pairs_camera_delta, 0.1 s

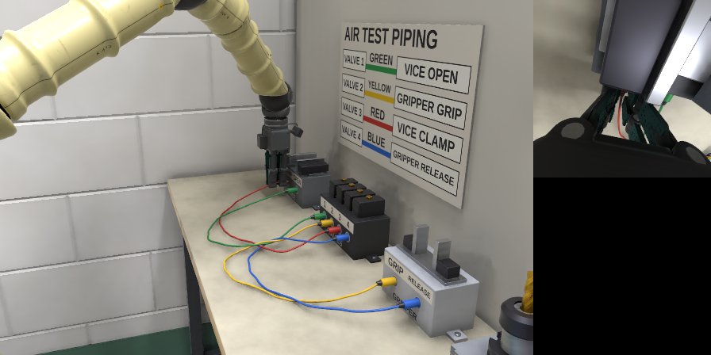R 27 5 1338, 1 95 31, 29 30 -91, 12. Base. Camera 479, -1 -95 -32

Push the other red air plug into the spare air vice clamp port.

position x=+9 y=-1 z=+3 rotation rx=+0.3 ry=+0.1 rz=-0.4 grip=-12 | base forward=+0 left=+0 turn_left=+0.0
